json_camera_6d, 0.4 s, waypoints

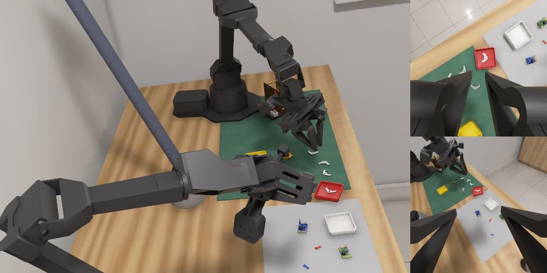R 160 82 937, 48 12 87, 82 29 -50, 66. L 269 19 1200, 40 85 34, -60 52 -60, 19. Camera 817, -16 -83 -53
{"right": {"position": [0.160, 0.082, 0.937], "rotation": [0.311, -0.950, -0.040, 0.818, 0.289, -0.498], "gripper": 0.066}, "left": {"position": [0.269, 0.019, 1.200], "rotation": [0.691, -0.036, -0.722, -0.604, 0.520, -0.604], "gripper": 0.019}}

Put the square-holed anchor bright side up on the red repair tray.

{"done": true}
